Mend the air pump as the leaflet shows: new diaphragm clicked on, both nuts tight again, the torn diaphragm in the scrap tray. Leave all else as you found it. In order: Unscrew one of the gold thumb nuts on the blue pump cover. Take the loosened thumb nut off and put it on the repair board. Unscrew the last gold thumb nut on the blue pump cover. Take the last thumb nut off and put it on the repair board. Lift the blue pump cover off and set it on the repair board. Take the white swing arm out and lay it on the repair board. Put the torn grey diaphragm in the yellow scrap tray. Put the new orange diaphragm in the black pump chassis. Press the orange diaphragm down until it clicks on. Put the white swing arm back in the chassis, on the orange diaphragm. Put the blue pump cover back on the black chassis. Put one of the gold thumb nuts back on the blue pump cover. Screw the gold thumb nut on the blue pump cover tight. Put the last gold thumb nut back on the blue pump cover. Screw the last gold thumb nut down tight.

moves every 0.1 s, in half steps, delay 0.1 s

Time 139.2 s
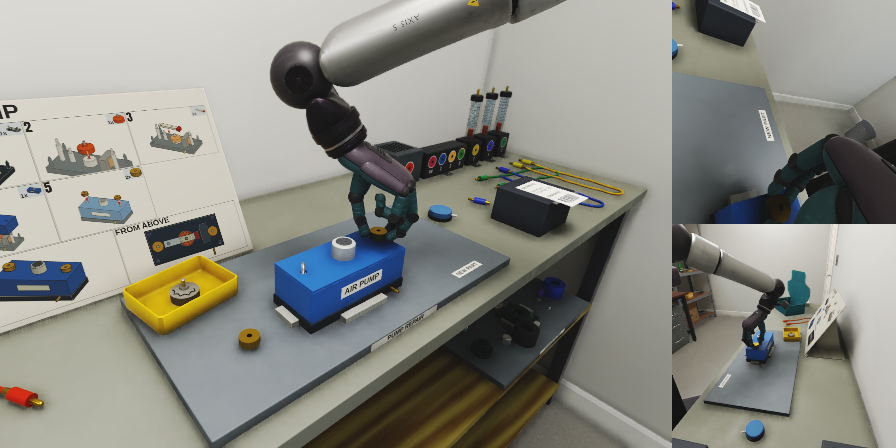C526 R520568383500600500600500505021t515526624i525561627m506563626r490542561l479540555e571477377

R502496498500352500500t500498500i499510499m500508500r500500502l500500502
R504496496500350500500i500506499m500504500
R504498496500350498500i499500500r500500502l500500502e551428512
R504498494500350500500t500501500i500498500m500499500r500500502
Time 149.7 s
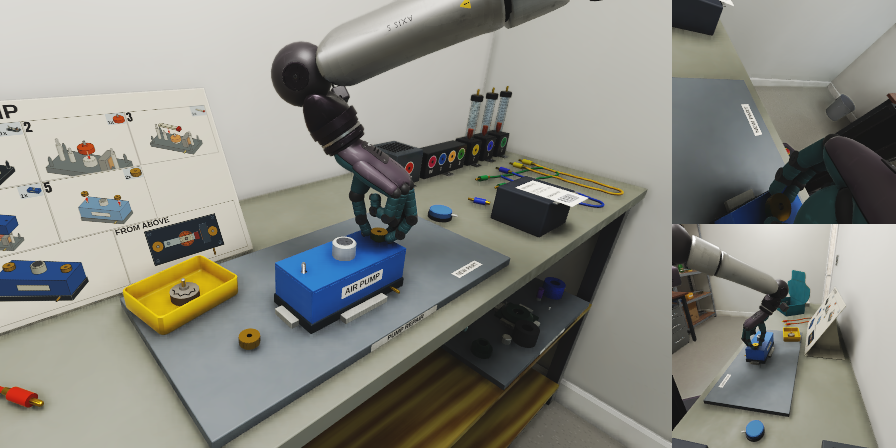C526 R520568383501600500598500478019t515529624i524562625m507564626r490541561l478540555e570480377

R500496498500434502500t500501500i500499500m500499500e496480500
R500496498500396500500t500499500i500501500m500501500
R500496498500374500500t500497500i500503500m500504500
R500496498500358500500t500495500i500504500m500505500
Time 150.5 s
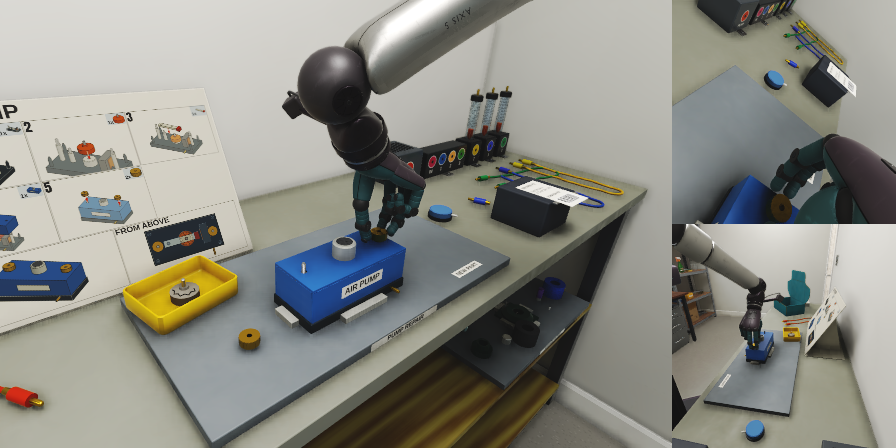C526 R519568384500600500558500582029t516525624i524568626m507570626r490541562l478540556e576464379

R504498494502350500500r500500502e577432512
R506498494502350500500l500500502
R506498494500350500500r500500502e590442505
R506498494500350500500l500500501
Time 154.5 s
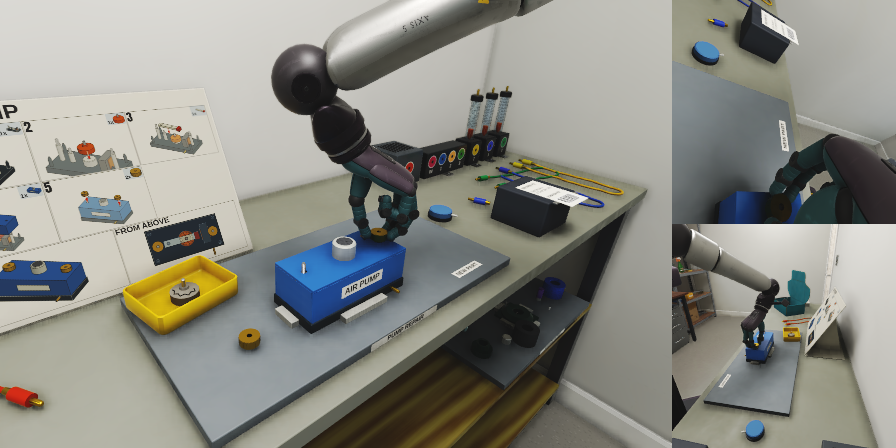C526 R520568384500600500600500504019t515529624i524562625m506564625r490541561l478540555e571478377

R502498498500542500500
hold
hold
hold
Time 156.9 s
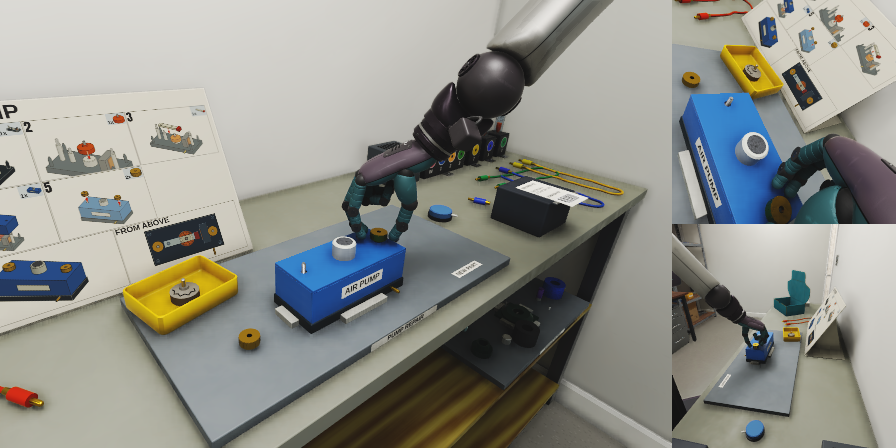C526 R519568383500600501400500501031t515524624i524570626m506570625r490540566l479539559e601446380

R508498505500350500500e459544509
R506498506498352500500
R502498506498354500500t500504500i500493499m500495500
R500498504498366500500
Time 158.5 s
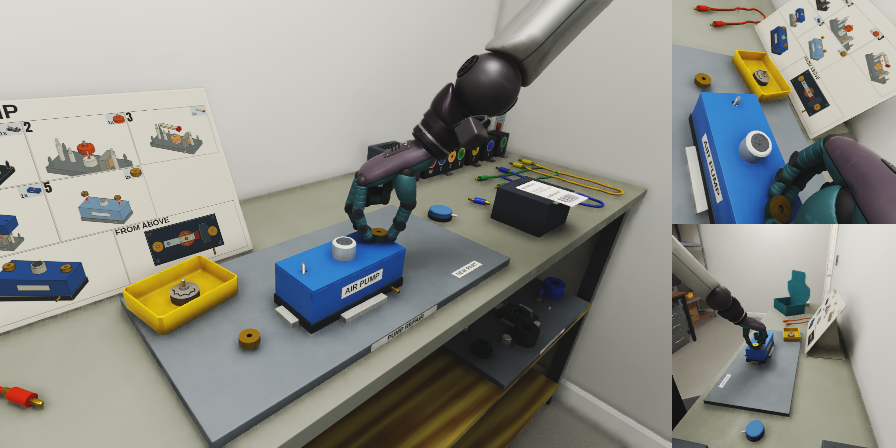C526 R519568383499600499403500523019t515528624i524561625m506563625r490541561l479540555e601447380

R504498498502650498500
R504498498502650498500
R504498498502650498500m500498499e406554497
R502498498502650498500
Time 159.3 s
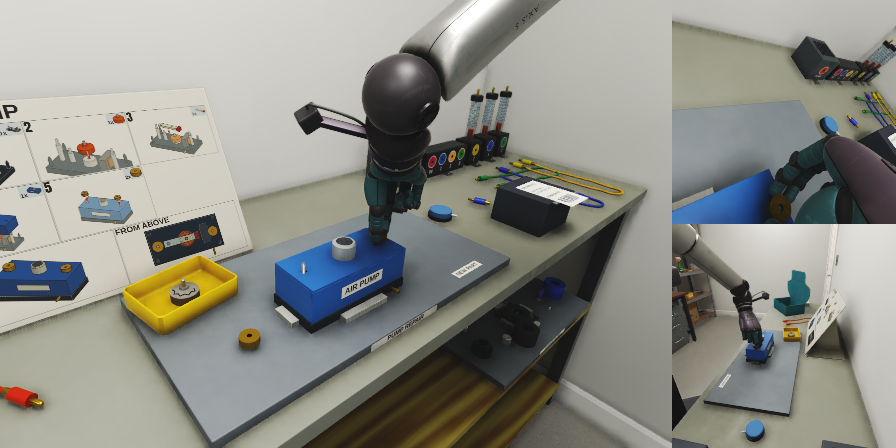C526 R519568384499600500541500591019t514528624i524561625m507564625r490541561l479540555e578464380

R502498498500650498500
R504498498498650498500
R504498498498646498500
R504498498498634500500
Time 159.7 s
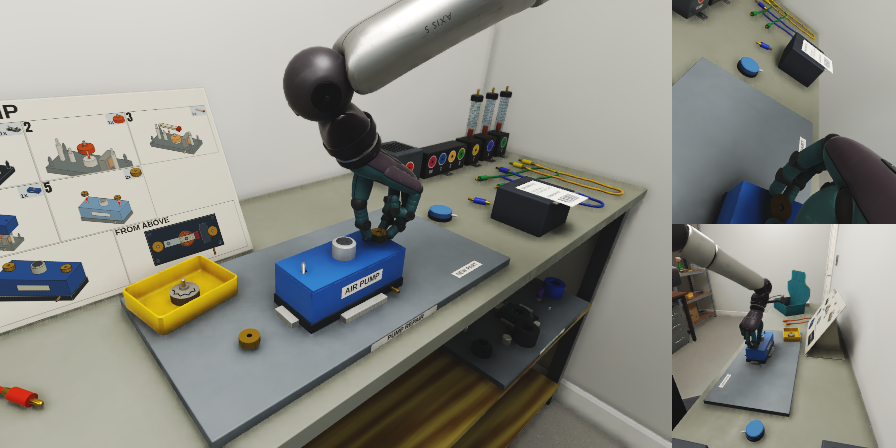C526 R519568384500600500595500531019t514529624i524562625m507564625r490541561l479540555e571475378

R504498496500614500500
R504498496500578500500
hold
hold
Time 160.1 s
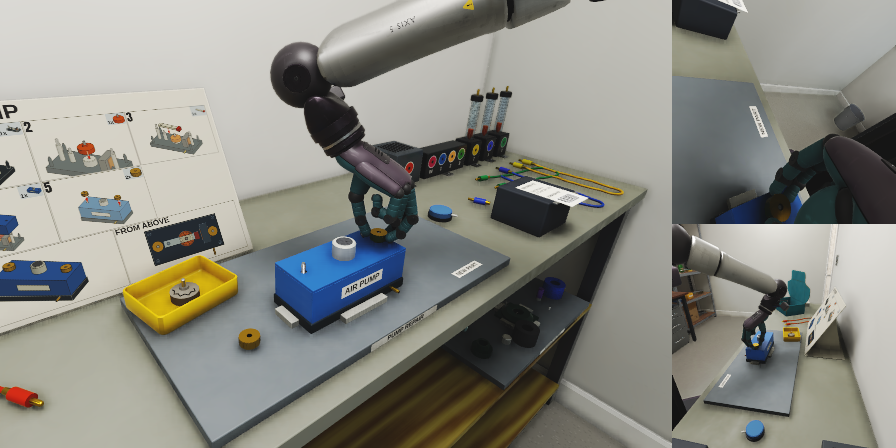C526 R520568384500600500599500483019t515529624i524562625m507564625r490541561l479540555e571480377

R502498500500506500500
hold
hold
R502498498
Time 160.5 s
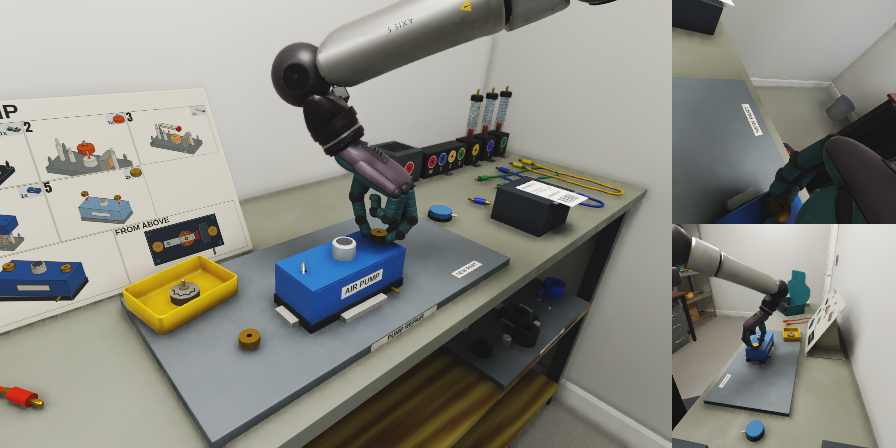C526 R520568384501600500598500478019t515529624i524562625m507564625r490541561l479540555e571481377

R502498498500494502500
R502498498500470502500t500501500i500499500m500499500
R500496498500442500500t500499500i500501500m500501500
R500496498500410500500t500497500i500503500m500504500e500472502
R500496498500386500500t500495500i500505500m500505500
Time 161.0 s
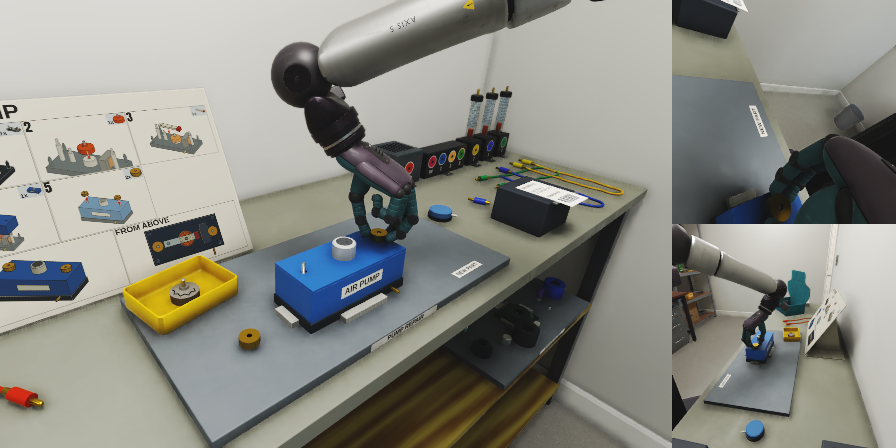C526 R520568383500600500600500491020t515528624i524563626m507564625r490541561l479540555e571479377

R502498498500372500500t500497500i500503500
R504498498500366500500i500503500
R504498496500364500500i500503500m500501500r500500502l500500502
R502498496500364500500e545440513
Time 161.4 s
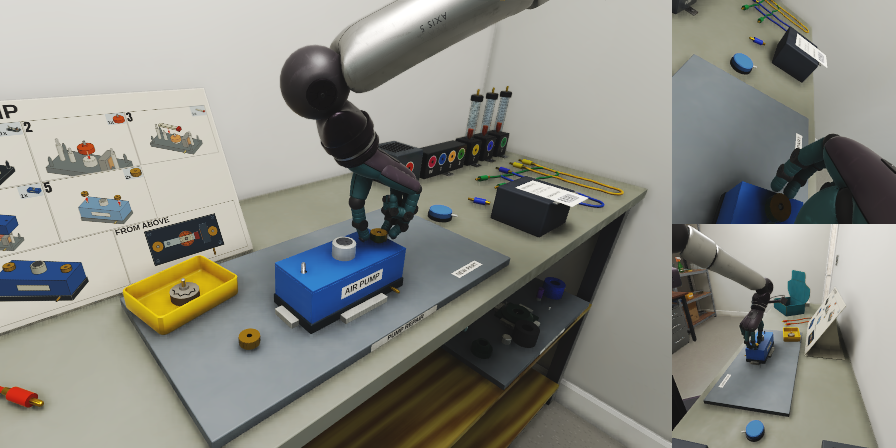C526 R519568383500600500579500561029t515525624i524568626m507569625r490541561l479540555e574469378

R504498496502364500500r500500502
R504498494502364500500t500499501r500500502l500500502
R504498494500362500500r500500502e569438509
R504498494500362500500l500499501
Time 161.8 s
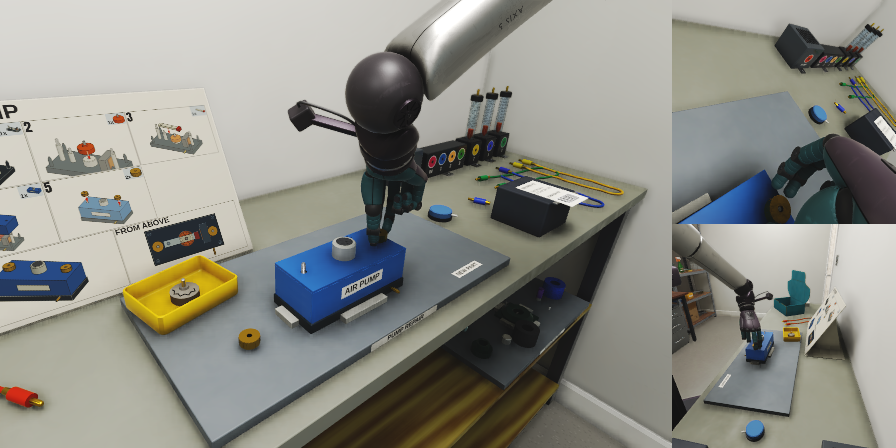C526 R519568384500600500525500597031t515524624i524570626m507570625r490541564l479540558e580462380

R506498496500364500500r500499501l500499501e588446507
R506498496500364500500r500499501
R506498496500364500500
R506498498500364500500
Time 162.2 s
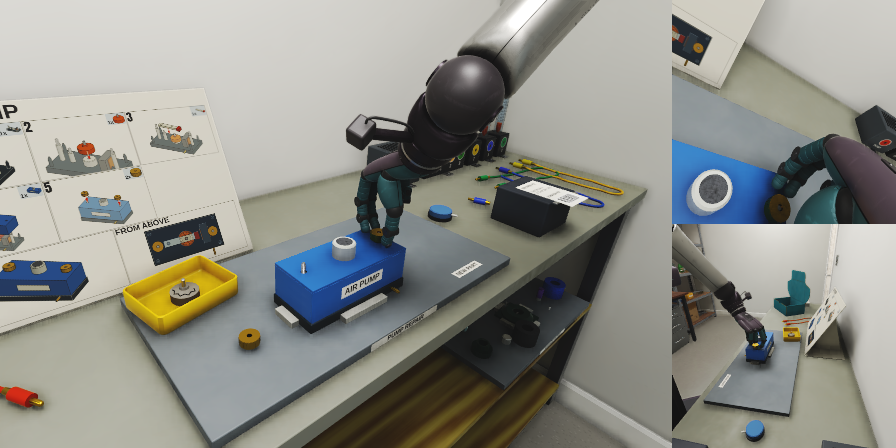C526 R519568383500600500452500588031t514523625i524570626m507570625r490540565l478539559e592452381

R506498500500364502500
R506498500500364502500
R508498503500364502500
R508498503500366500500t500507500i500494500m500495500e496514504
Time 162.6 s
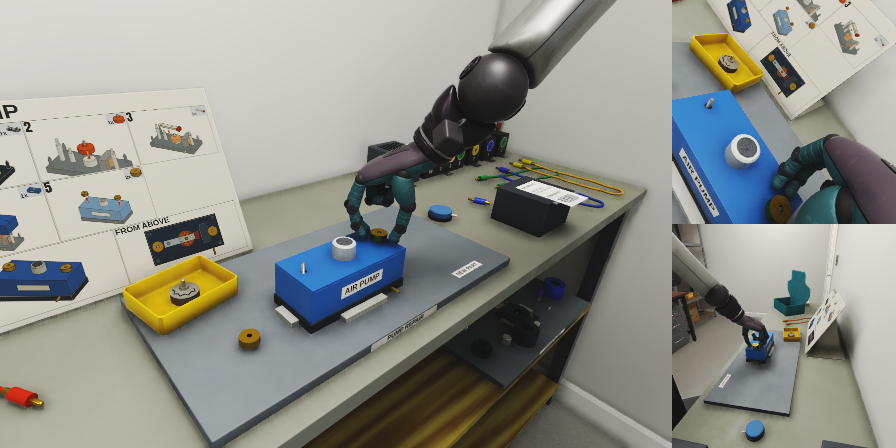C526 R519568382500600501402500521031t515523625i524570626m507570625r490540566l478539559e601446380

R506500504498376500500e479526506
R504500504498398500500t500507500i500494500m500494500
R502498504498456500500t500506500i500494500m500494500
R502498502500518500500t500501500i500494500m500499500
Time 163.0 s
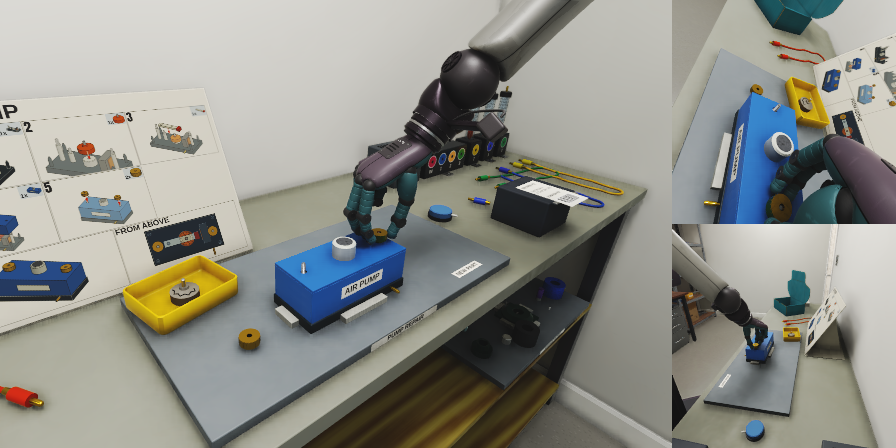C526 R520568383500600501407500462020t515529625i524564626m507565626r490540566l478539559e599449381

R502498498500574500500t500504499i499498499m500498499
R502500498500608500500t500507497m500497498r500500498l501500498
R502500500500624500500r500500497
R502498500500630500500t501507498i500498499r500500497l501500497e506500500
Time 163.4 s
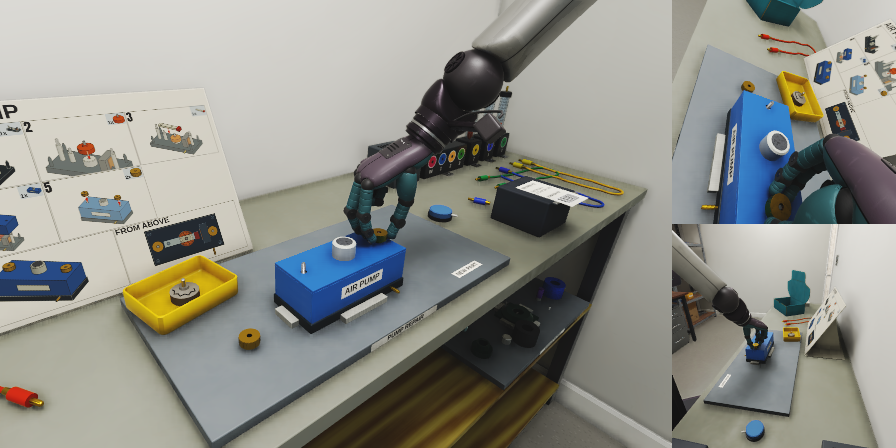C526 R520568383500600500401500484018t514530625i524562626m507564626r490540565l479539559e600447381

R502498500502632500500t501506499r500501498
R502498498502632500500
R504498498502632500500
R502498498500630500500r500501499l500501499
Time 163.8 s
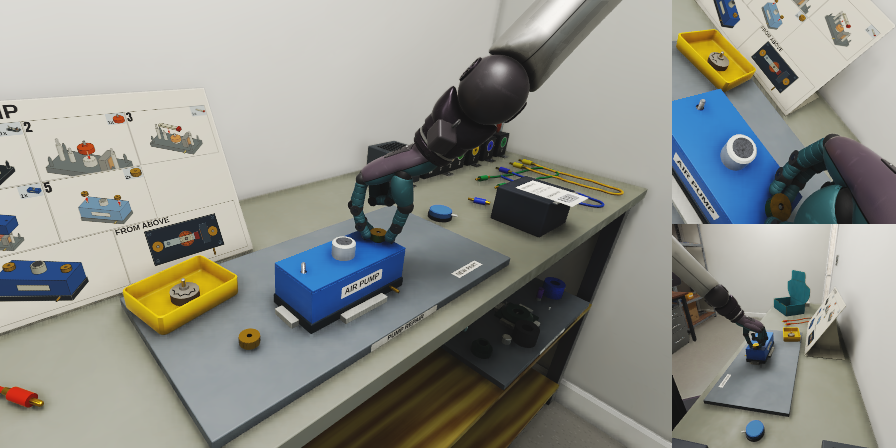C526 R519568383500600500421500561018t515530625i524562625m507564625r490541562l479539556e599450381

R502498498500620498500
R504498498502602498500
R504498498502570498500e450528496
hold
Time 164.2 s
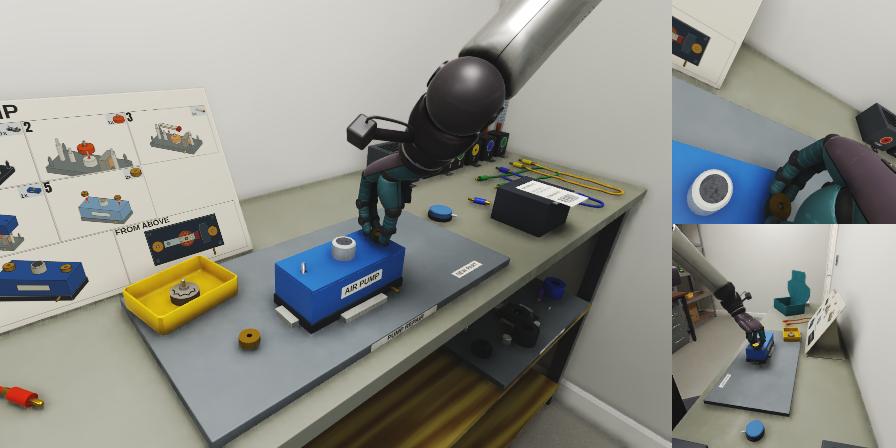C526 R519568383499600500473500596018t515530625i524562625m507565625r490542561l479540555e588456381

hold
hold
hold
hold
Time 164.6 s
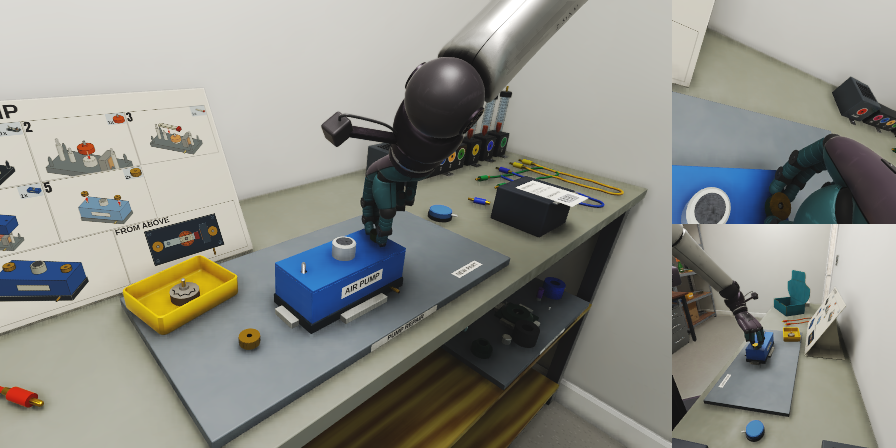C526 R519568383500600500483500599018t515530625i524563625m507565625r490542561l479540555e587457381

R504496500500494500500t501503500i499499500m500498500
R504496500500488500500t501500500i500501500m500499500
R504496500500478500500t500498500i500502500m500502500
R504496500500468500500t499496500i500504500m500504500
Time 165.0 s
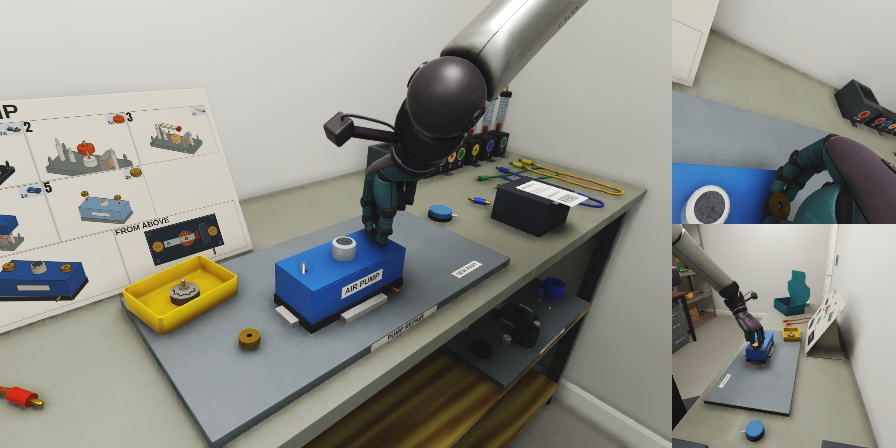C526 R520568383500600500479500598020t516529625i524564625m507565626r490542561l479540555e587456381

R504496500500452500500t499493500i500506500m500507500r500500501l500500501e536482503
R502496498500434500500m500504500r500500502l500499502
R502498498500412500500t500497499l500499503
R502498496500396500500r499500502
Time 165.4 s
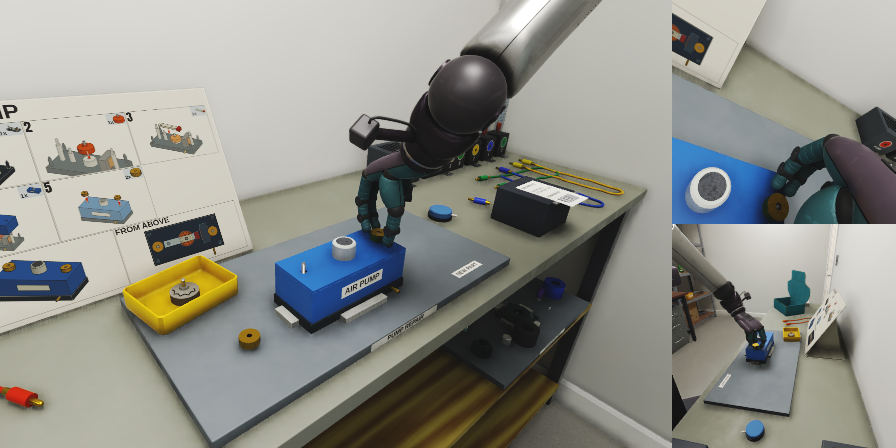C526 R520568383500600500454500589032t515523625i524570625m507571626r490541563l479540557e592453381

R504498496500396500500i499500500r499500502l500500502e550468496
R506500498500406500500t500506500i499495500m499494499r500499503
R504500498500436502500t500505500
R504502500t500504500i500495500m500494500
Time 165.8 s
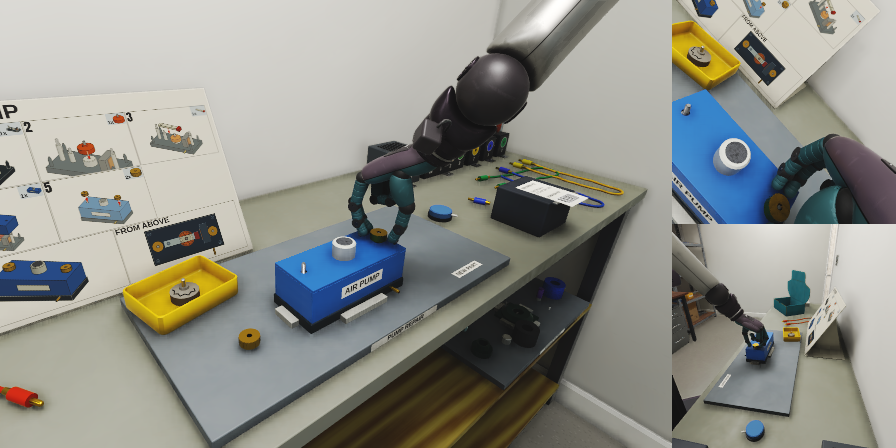C526 R520568383501600501412500548024t515527624i523566625m506566625r490541566l478539559e600447380

Rt500504500i500495500m500495500
R502500500498496500500t500504500i500495500m500495500
Rt500504500i500499500m500500499
Rt501508498i499495498m500496498r500500499
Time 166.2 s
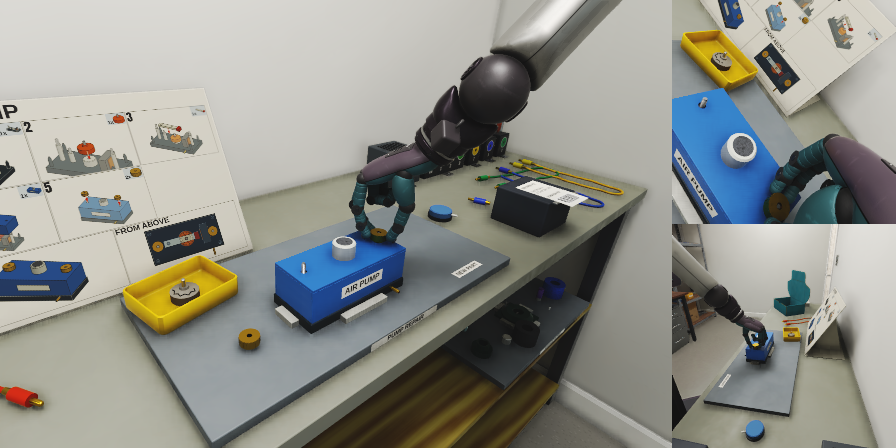C526 R520568383500600500410500543020t515529625i524563626m506563626r490540566l478539559e601448381

R502500498500500500500t502517494i499491496m500491496r500500497l501500498
Rt503524491i498487496m499487495
Rr500500497l501500497
Rt502523491i498487496m499488495r500500497
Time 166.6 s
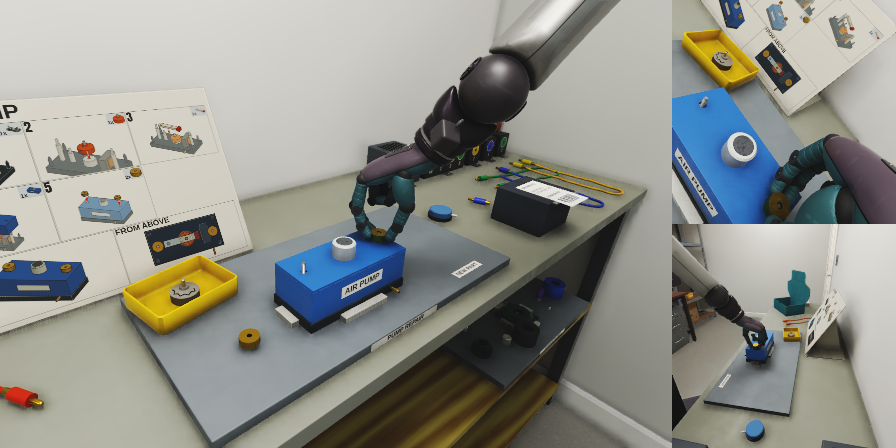C526 R520568383500600500410500543016t515531624i524562625m506562625r490540564l479540557e601447380

R502498498500504500500r500500497l500500498
R502498498500520500500r500500497l500500498
R500498498500540500500
R500498498500556500500r500501497l500501498e484518505
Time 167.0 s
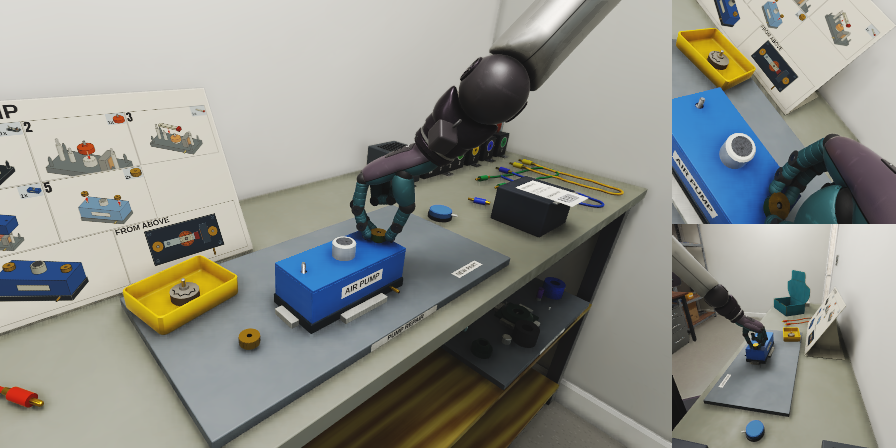C526 R520568383500600500412500548016t515531624i524562625m506562625r490540560l479540554e601447380

R500498498500564500500
R502498498502566500500
R502498498502568500500r499501498l500501498
R502498498500566500500
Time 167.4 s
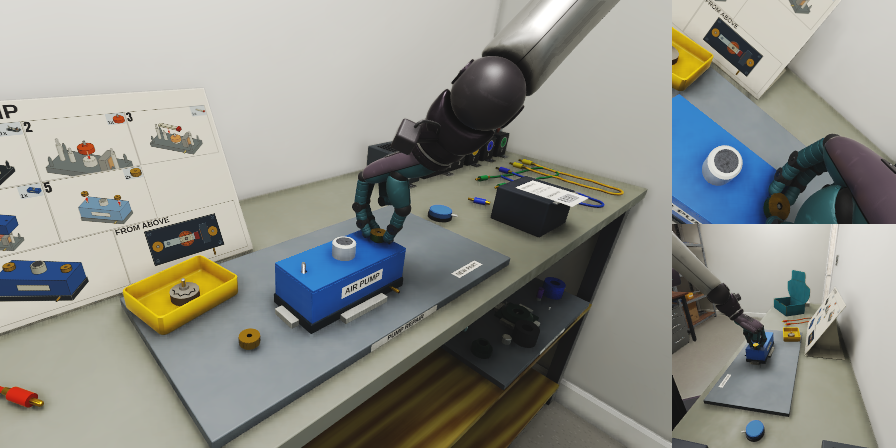C526 R520568383500600500433500574016t514531624i525561625m506562625r490541558l479541553e598450381

R502498498500562500500e466524501
R502498498500544498500t504517495i498492497m500492497r500501499
Rt504518494i498491497
Rt504517495i498492497
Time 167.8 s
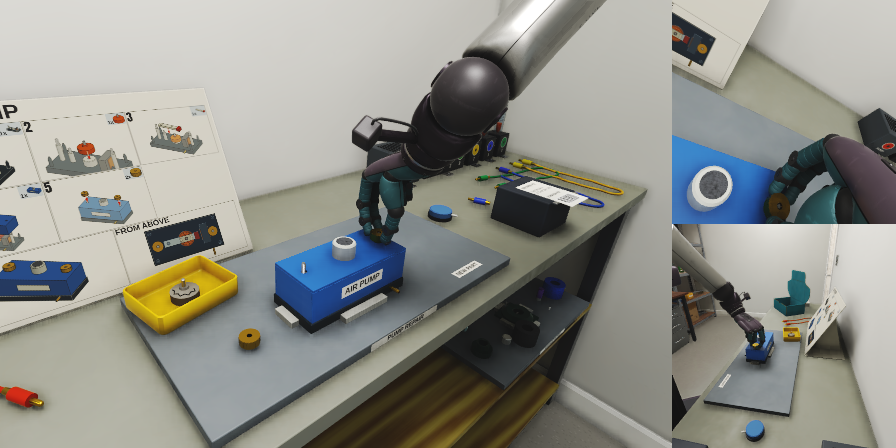C526 R520568383500600500460500592016t514531624i524562625m506562625r490542556l478541551e592454381

R502498498500504500500r500501500
Ri498491497
hold
R502498500500504500500
R502498500500522500500t503520493i498490496m500491496
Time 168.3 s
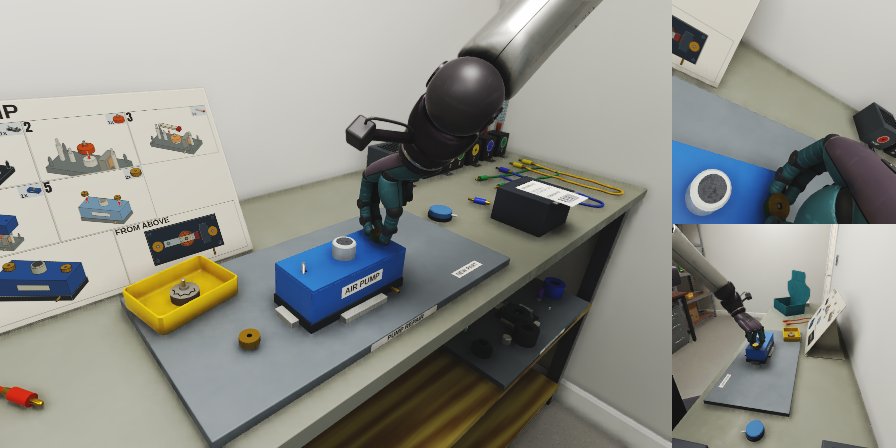C526 R520568383500600500462500592017t515530624i524562625m506562625r490543556l478541551e591454381

R502498500500546500500t504522492i497488496m500490496
R502498500500566500500t504523492e458530497
R502498500500576500500m500489496
R502498498500580500500t504525491i498487496
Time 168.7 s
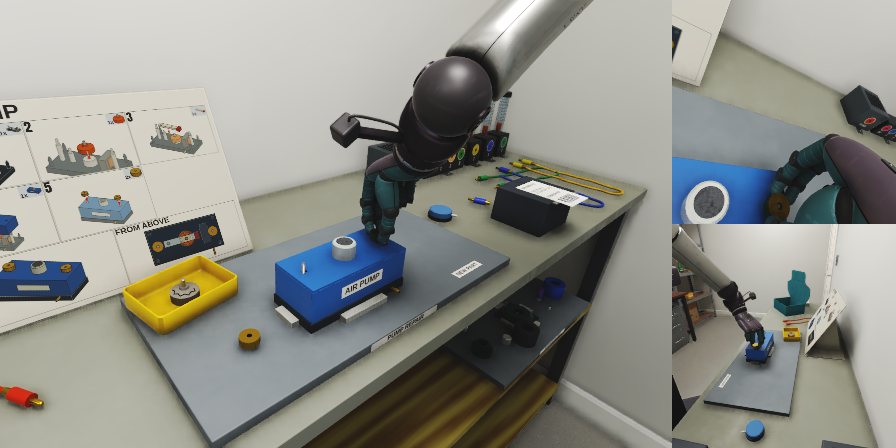C526 R520568383500600500485500599017t515530624i523562625m506562625r490543556l478541551e586458381

R502498498500578500500i498488496e458538495
R502498498502558500500
hold
hold
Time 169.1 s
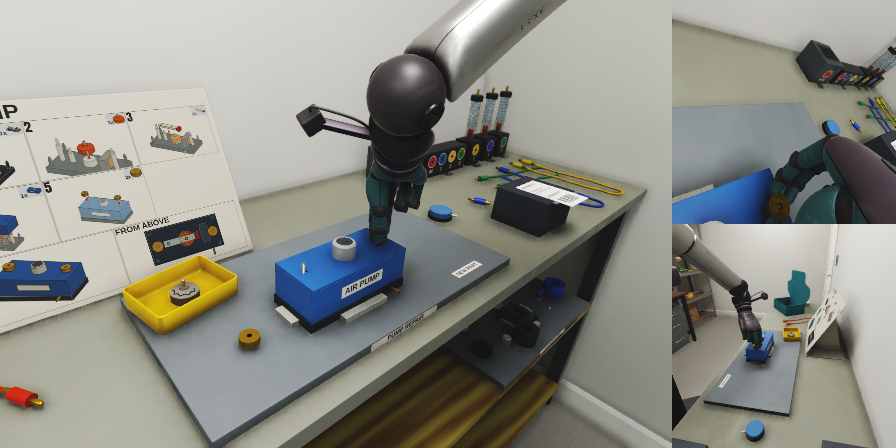C526 R520568383500600500521500598017t513530624i524561625m507562625r490543556l478541551e581462380

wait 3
Rt507525491m499488495
hold
R504498500
hold
hold
R504498500500520500500
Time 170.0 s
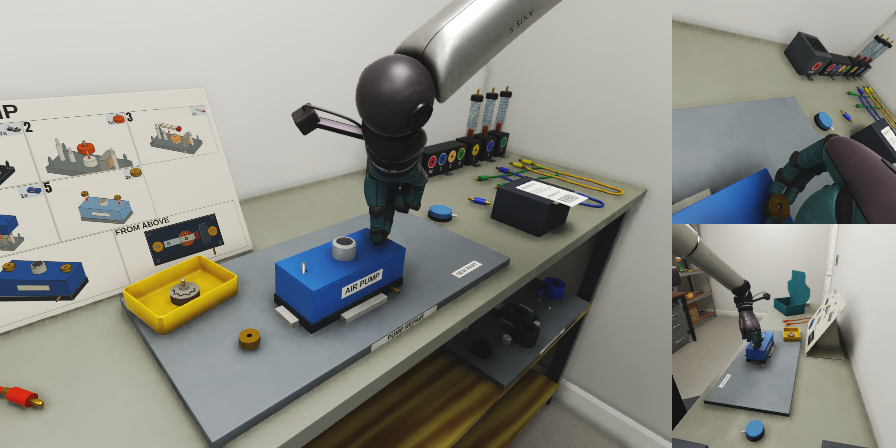C526 R520568383500600501526500596017t515530624i524561625m506562625r490543556l478541551e580463380

R504498500500540500500
R504498500500556500500
R504498500500558500500
R504498500500544500500t508525491
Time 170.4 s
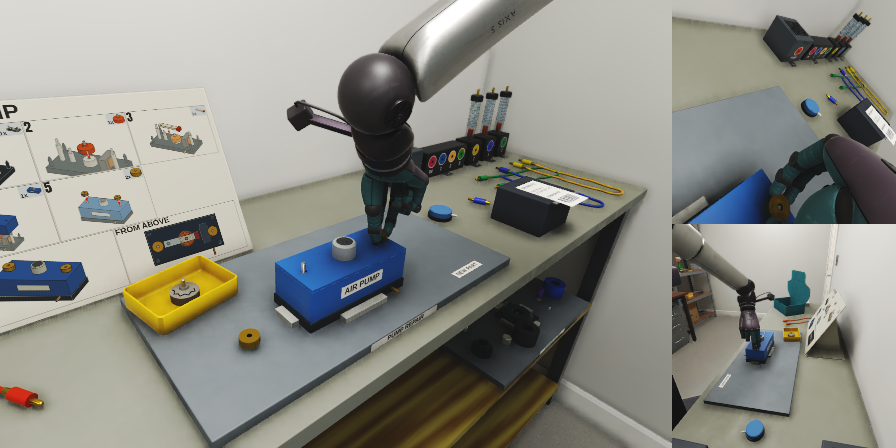C526 R520568383500600501549500587016t513530624i524560625m507562625r490543556l478541551e577466380

hold
Rt510526490
hold
hold
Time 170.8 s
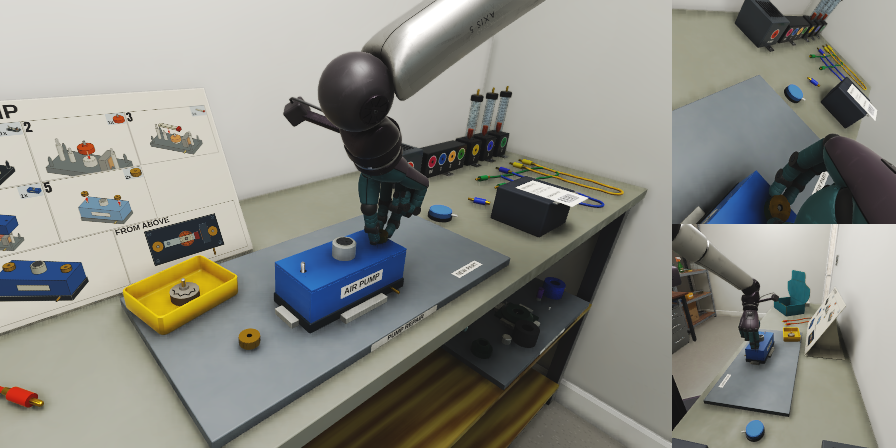C526 R520568383500600500558500582016t513530624i523560625m507562625r490543556l478541551e576467379

R504498500500494500500t508520493i498492497m499491496
R504496500500488500500t503507498i499497499m500497499e508500503
R506496500500478500500t500499500i500501500m500501500
R506496498500468500500t500497500i500503500m500503500
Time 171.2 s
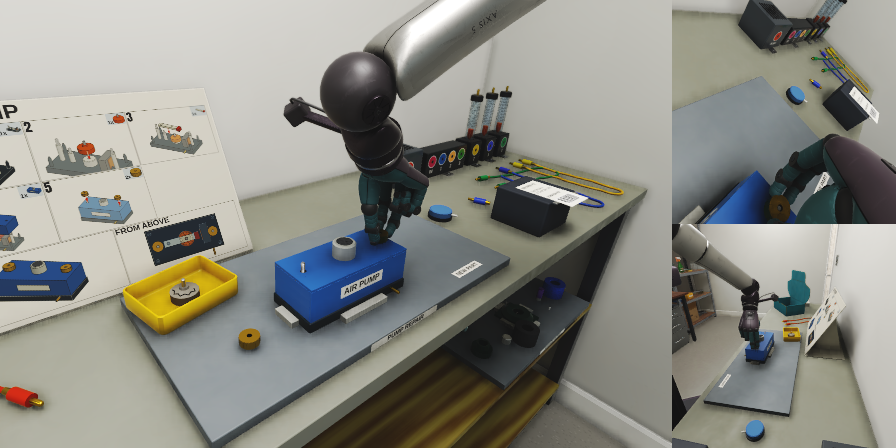C526 R520568383500600500553500585019t512528624i523561625m507563626r490543556l478541551e577467380

R504496498500448500500t500496500i500505500m500505500
R502496498500426500500t502495500i500509500m500507500r500498503l500500503
R500498496500412500500t502496500i500507500r500497504l500499503e547460510
R502498496500410500500t502506500i500496500m500495500r500498509l501498508
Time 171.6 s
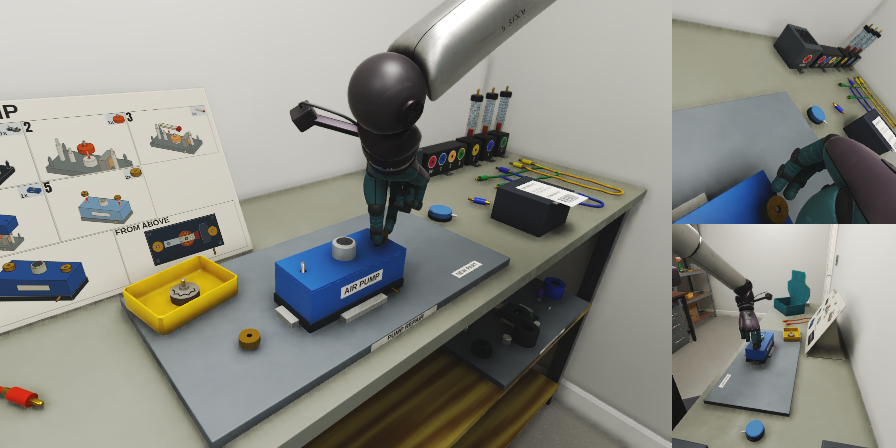C526 R520568384500600500522499598032t514522624i523569625m506569625r490541559l478541553e581462380

R504500496500434500500t501507500i500496500m500495500
R504502498500462500500t501506500i500496500m500494500r500500505
Rt501500500i500496500m500494500
Rt500499500
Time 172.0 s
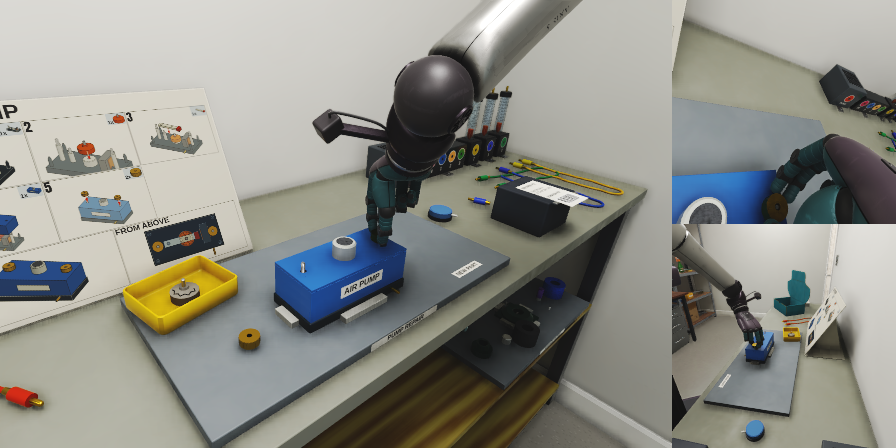C526 R520568383501600500493500600021t515528625i523564625m506562626r490540566l479539560e586458381

Ri500495500m500499500
Rt500506499i500499500m500497499
Rt501516496i499495498m499493497r500500498l500500498
Rt501520494i499493497m499491496r500500497
Ri499492497r500500497l501500497
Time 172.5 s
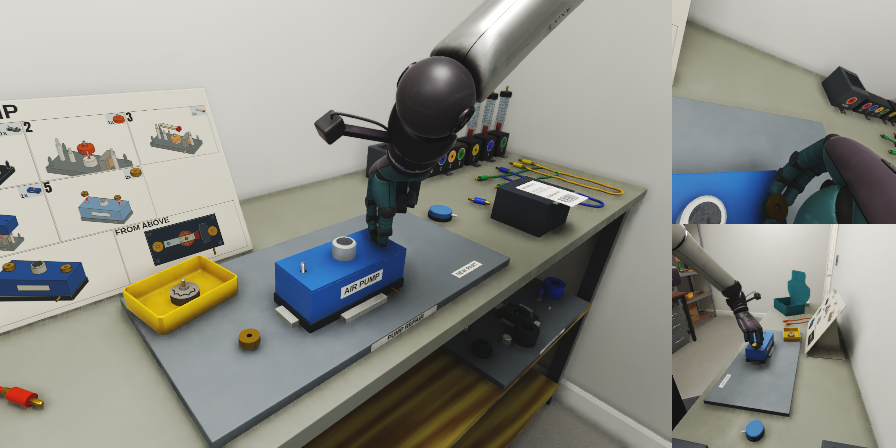C526 R520568383500600500492500600018t516528624i524562625m506560626r490540566l479539559e586458381

Ri499491497m500490496r500500497
R502498500500502500500r500500497l501500498
R502498500500522502500r500500497l500500498
R502498500500544502500
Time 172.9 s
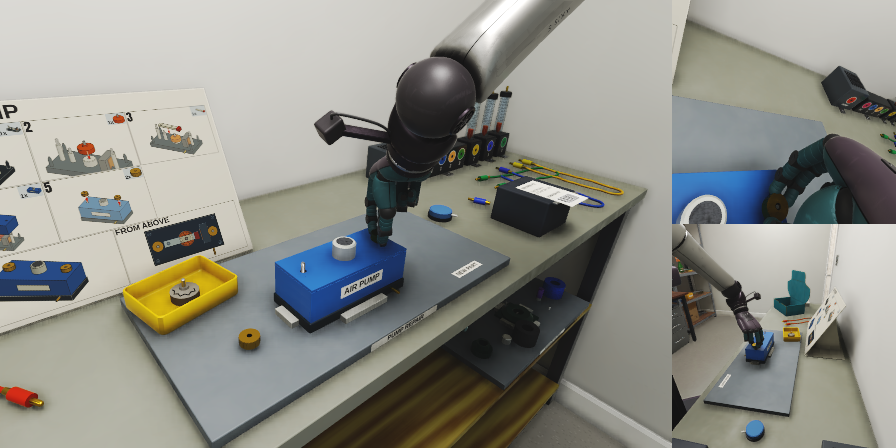C526 R520568383500600500495500600017t516529624i524561625m506559625r490540561l479539555e586459381

R502498500500566500500m499491496r500500497l500500498
R502498498500580500500e456542493
R502498498500584500500t504519495i498493498r500501498l500501498
R504498498500578500500t507521494i498493498m500489495r500501498l500501498
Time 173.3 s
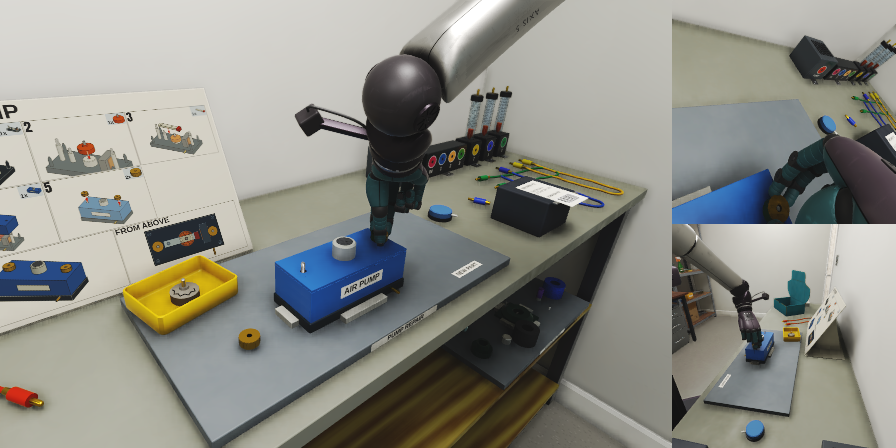C526 R520568383500600500528500596016t511529624i524559624m506560626r490540558l479540553e581462380

R504498498500554500500t509524492i498492497m500487494
Rt511526491i498491497m499486494r499501499l500501499
Rm498485493l500501499
R504498498500506500500t512526491r500502499
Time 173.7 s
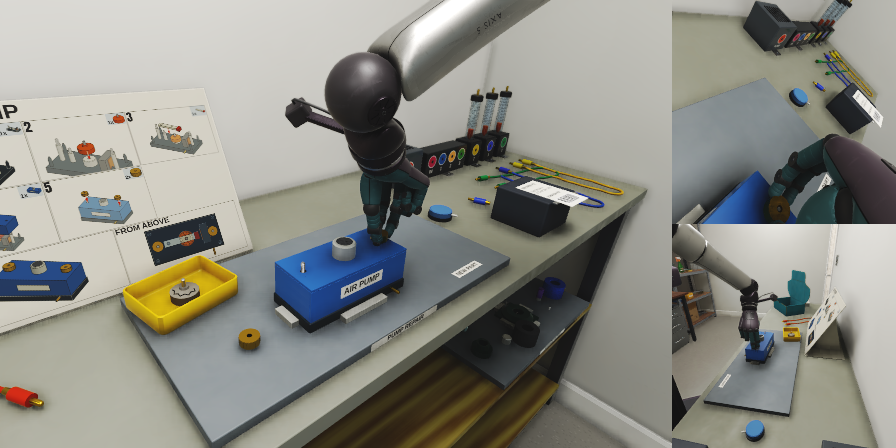C526 R520568383500600500554500584015t510530624i524559625m506561626r490541557l478541551e577467380

hold
hold
R504496498500496500500t510520494i498492497m500489495
R504496498500488500500t504507499i499497499m500496499
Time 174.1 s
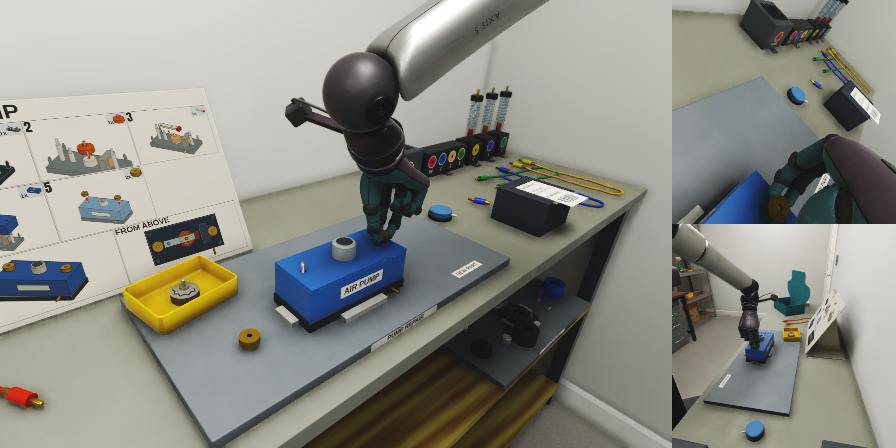C526 R520568383500600500555500584015t510530624i524559625m505560626r490543556l478541551e577467380

R504496498500478500500t500499500i500501500m500501500
R504496498500468500500t500497500i500503500m500503500
R504496498500448500500t500495500i500505500m500505500e526476506
R502496496500428500500t503493500i500510500m500509499r500498504l500500503
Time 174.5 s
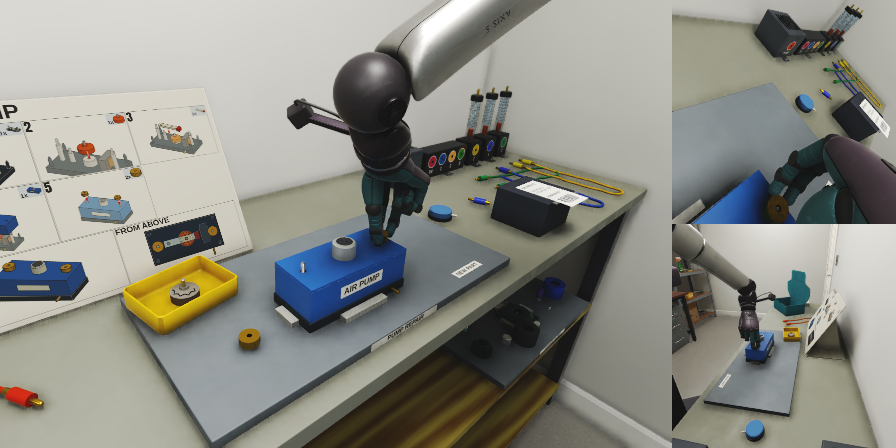C526 R520568383500600500544500590021t510527624i525562625m506563626r490543556l478541551e578465380

R502498498500412500500t504496500i499509500r500499504l500499503e549466510
R502498498500410500500t505507500i499496500m501494499r500498509l501498508
R504500498500432500500t503507500i499496500m501495500
R504500498t501506500i500496500m500495500
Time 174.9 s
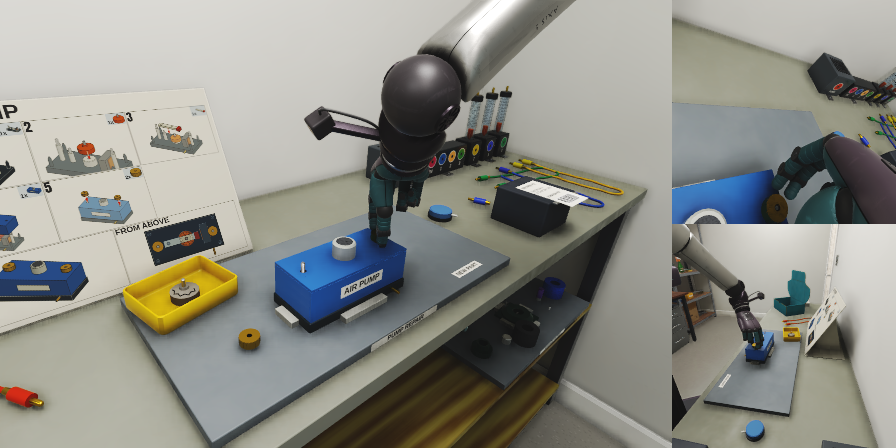C526 R520568383500600500496500600023t515527624i524565625m506564625r491540564l479539558e586459381

Rt500499500i500496500m500495500
R502500500t500499500
Ri500498500m500495500
Rt500506499i500498499m500498499
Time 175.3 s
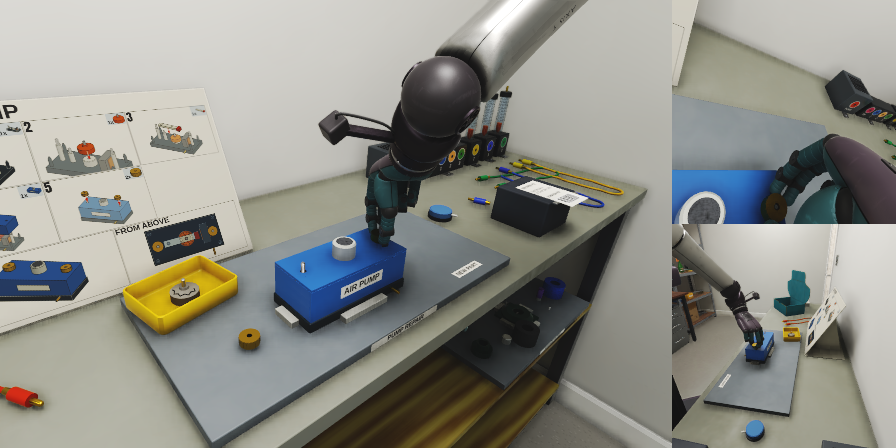C526 R520568383500600500489500599020t515527624i524563625m506561626r490540566l479539560e587458381

Rt501516496i499494498m500495497r500501498l500500498
Rt502523493i498490497m499491495r500500497
Ri498490497l501500497
Rt502521493i498488496m499490496r500500497
Rt503522493r500500497l501500498
